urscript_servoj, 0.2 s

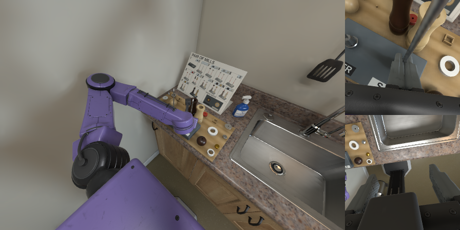R joints 142 0 18 26 58 -160 79, 552 -199 487, 0 0 -100, 0 -100 0, 94. L joints 109 65 59 139 11 95 72, 480 245 104, 67 22 -71, 31 -95 0, 5. Torso joints 804. Base. Head 41 49. Camera 109 51 604, 50 43 -75, 66 -75 0
servoj([2.4826, -0.0029, 0.3077, 0.4525, 1.0201, -2.7887, 1.3792]) # right
rq_move(0) # right
servoj([1.9088, 1.1336, 1.0319, 2.4199, 0.1870, 1.6650, 1.2587]) # left
rq_move(243) # left
set_torso([0.804])
set_base([0.000, 0.000, 0.0000])
set_head([0.7161, 0.8492])

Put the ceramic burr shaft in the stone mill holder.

servoj([2.4854, -0.0022, 0.3072, 0.4569, 1.0165, -2.7840, 1.3753]) # right
servoj([1.9010, 1.1318, 1.0253, 2.4186, 0.1753, 1.6605, 1.2687]) # left
rq_move(255) # left
